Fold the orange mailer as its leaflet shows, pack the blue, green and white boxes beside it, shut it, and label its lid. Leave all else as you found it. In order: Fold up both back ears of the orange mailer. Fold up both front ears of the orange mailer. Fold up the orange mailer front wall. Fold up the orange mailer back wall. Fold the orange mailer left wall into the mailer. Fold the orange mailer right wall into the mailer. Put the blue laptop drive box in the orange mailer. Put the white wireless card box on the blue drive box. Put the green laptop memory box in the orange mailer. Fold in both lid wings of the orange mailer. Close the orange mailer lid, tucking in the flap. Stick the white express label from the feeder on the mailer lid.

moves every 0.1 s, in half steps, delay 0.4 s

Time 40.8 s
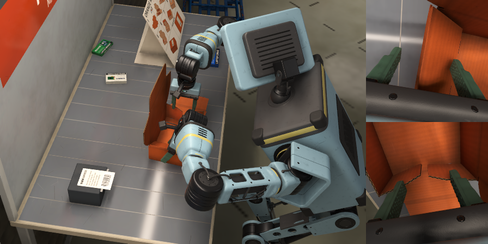C545 R523835605499600499402499520068e564783671 L507844551461591512525498597077e534784467

L498502501499500498460
L498502501499500498460
L497500499500500500460
L497500499500500500460
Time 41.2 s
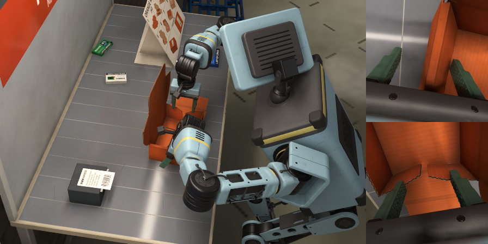C545 R523835605499600500402499520069e564783671 L507846550460591510525500597077e533785468

L499500498500500500468
hold
hold
hold
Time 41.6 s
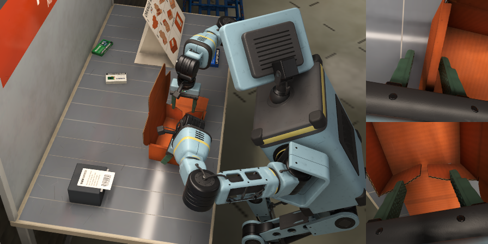C545 R523835605499600500402499520069e564783671 L507846551461591511525500597026e533785468

L495502496500500500500
hold
hold
L497514499
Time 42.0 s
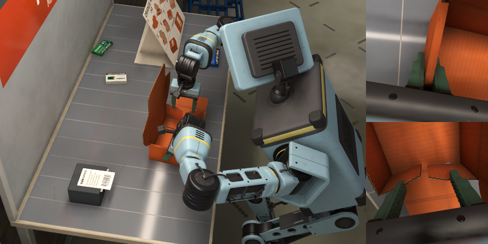C545 R523835605499600499402499520069e564783671 L507846551461591510525500597010e533785469

L497526499
L498538501
L500544500
R501522502 L500538500
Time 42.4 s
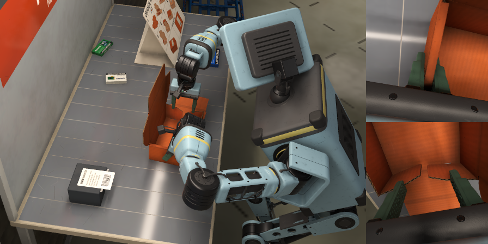C545 R523835605499600499402499520069e564783671 L507846551460591509524501597009e533785469

hold
hold
L498526501501502497503e498504497
L498530501
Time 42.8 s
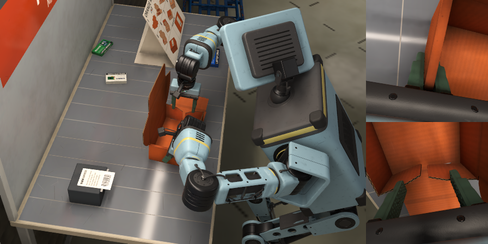C545 R523835605499600499402499520069e564783671 L507849551460591509524501597010e532787469

L498536501
L497538499
L496542498
L494544499
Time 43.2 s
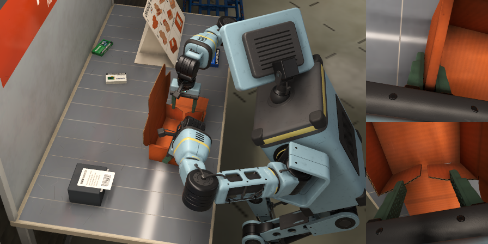C545 R523835605499600499402499520068e564783671 L507850551461591509524501597013e532786470

L494546499
hold
L493546497
hold
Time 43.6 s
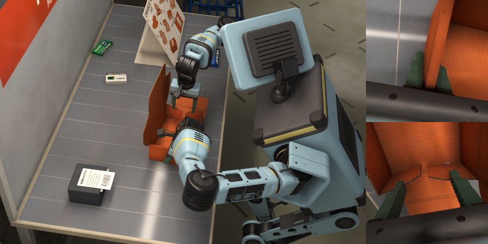C545 R523835605499600499402499520068e564783671 L507850551463592509524500597013e532787469

hold
hold
R517488511502522496503 L492528498502500506495
R533460524501548497500 L492514498
R535460549501570502500e546468544 L491510497
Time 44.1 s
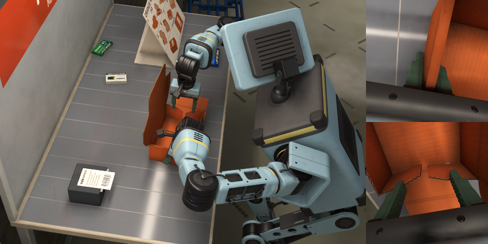C545 R523835605499600499402499520068e564783671 L508851551463593509524500597013e532787470

R533484574500586500500e557482556
R531502585499592498500e564498563
R529508586500592500500 L493512500503502508497
R524514590500592500500
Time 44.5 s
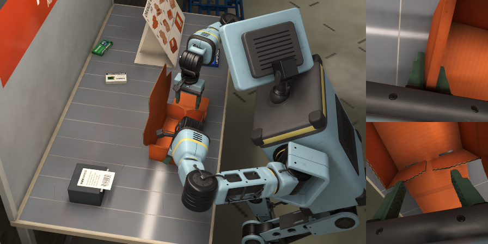C545 R529829610499600500413499550071e569779676 L508850551464593509524500597010e532787469

R518520591500592500500
R515530594500592500500e566520545
R511534589500586500500e566520540
R506522556500554500500
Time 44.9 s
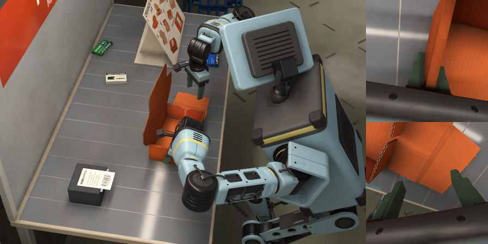C545 R535830630499600500466500594071e584780690 L508850551464593510525500597009e533787469

hold
hold
hold
R497500499
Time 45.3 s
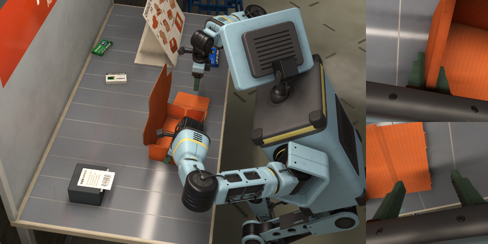C545 R538836647499600500524500597071e596785698 L507850551464593509525500597009e533787469

hold
hold
R494502499
hold
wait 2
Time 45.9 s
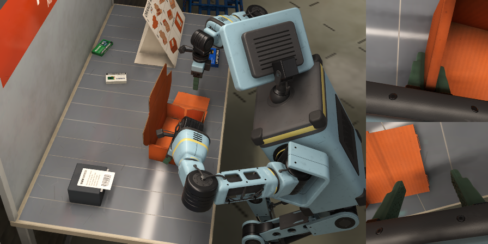C545 R538835647500600500524500597071e596785698 L507850551464593510525500597009e533787469

R498530523499492498500
R497560545499486498500
R495574557500484500500
R496568551500482500500
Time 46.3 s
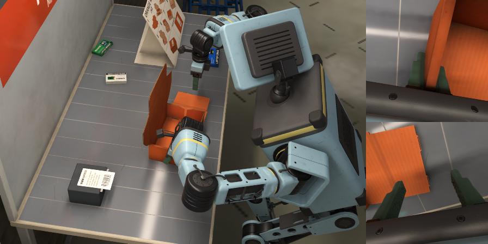C545 R538836647500600500524500597071e596785698 L507850551464593510525500597009e533787469

R497550528
R496530505
R496514491
R496504486e489492495 Le498508494
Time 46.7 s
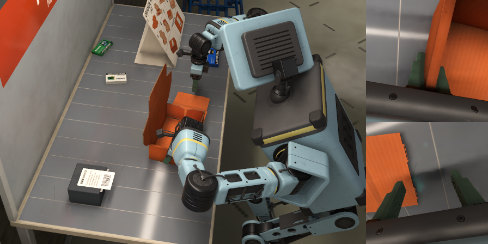C545 R537848657500600500514500599071e601792701 L507850551464593509525500597009e533787469

R495502489
hold
hold
R497500492501500509500
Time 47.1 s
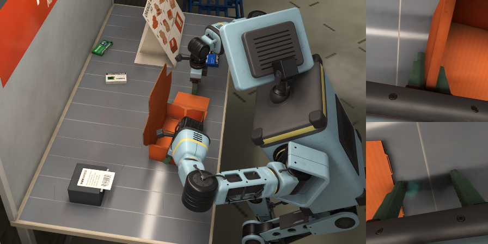C545 R537853658500600500511500599071e600793701 L507850551464593510525500597009e533787469

R497498492502500521500
R497496492503500529500
R497496492502500535500
R496494493503498537500
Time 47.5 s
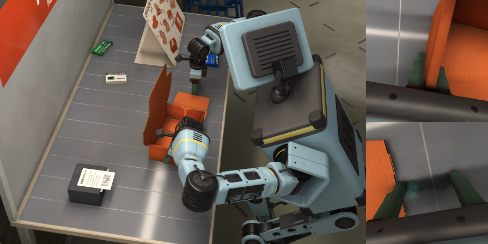C545 R537853658499600500511500599070e601792701 L507850551464593509525500597009e533787469

R497492492503502537500
R506490487503522529500
R513482484502538518500
R508458480501526509500
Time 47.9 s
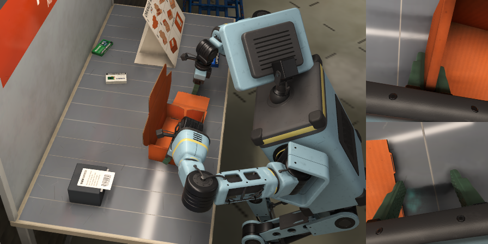C545 R536852658474596504511499599070e610795704 L507850551464593509525500597009e533787469

R499434474e484470494
R494426466e474464491
R492430460e468460488
R488434450
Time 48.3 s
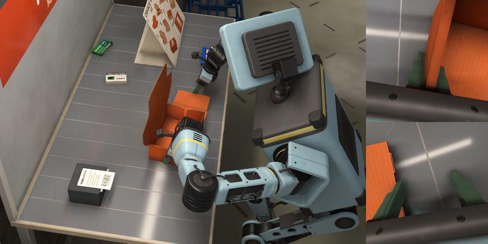C545 R538849656462592513529499596070e612795705 L507850551464593509525500597009e533787469

R485436442 L496512501503498508500
R482444433
R480452424
R479466418
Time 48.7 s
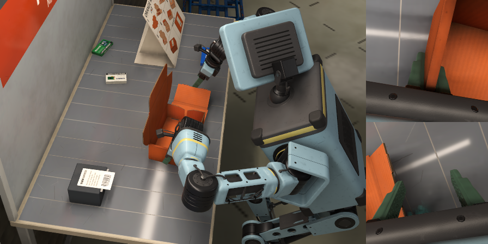C545 R537833649461591513530499595071e605786702 L507850551464593509526501597009e533787469

R480480420e435460450
R487492448
hold
hold
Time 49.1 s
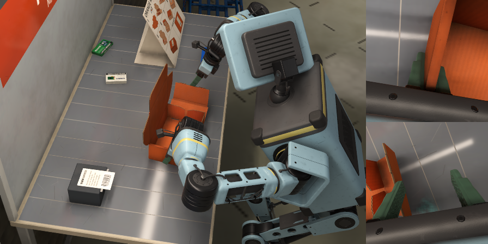C545 R533822634461591512530500596071e590777693 L507850551463593509526501597009e533787469

hold
R485500474500492500505
R473500448500488500500
R470506438
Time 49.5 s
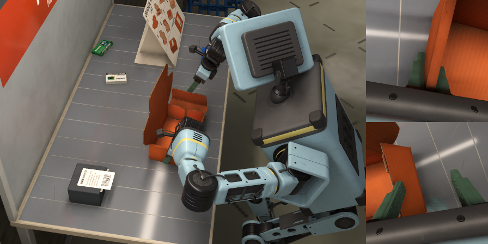C545 R531820625461591512530500595071e585774688 L507850551463593509526501597009e533787469

R473514441500498500500
R476528446e456498455
R479540454e461504459
R484550472e472514476
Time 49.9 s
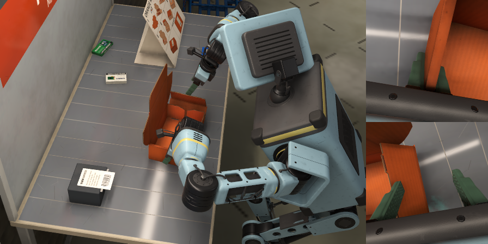C545 R528820618461591510525500597076e578773682 L507850551464593509525501597009e533787469

R487556492
R491554504
R493550507
R495550511
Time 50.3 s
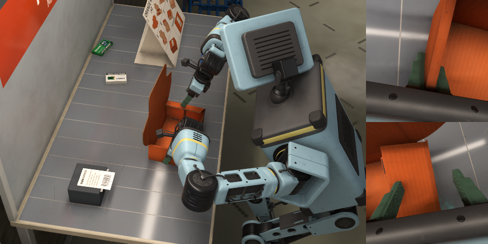C545 R523828606461591510524500597076e569774674 L507850551464593509525501597009e532787469

R494556513
R494556513
R495548511e494514499
R498524504e496506498
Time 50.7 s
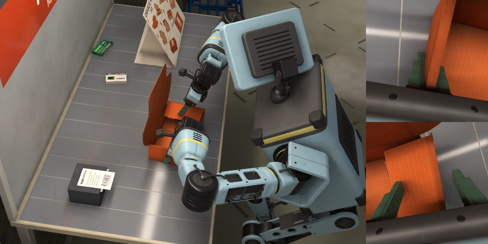C545 R522836607460591509524501597076e568779675 L507850551464593509525501597009e532787469

Re498500497
hold
hold
R498502501
